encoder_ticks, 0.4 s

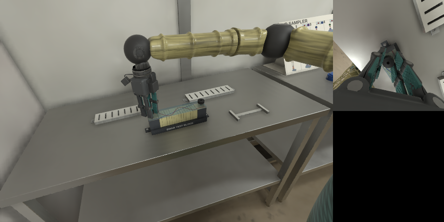R joints 89 -2 95 87 -91 -95 -135, 635 310 95, -1 0 -100, 69 -73 0, 24. Torso joints 605. Base. Camera 95 359 457, 80 -17 -57, -27 -96 -10
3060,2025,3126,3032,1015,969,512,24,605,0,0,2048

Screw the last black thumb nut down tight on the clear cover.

3053,2026,3129,3033,1007,969,799,0,609,0,0,2048
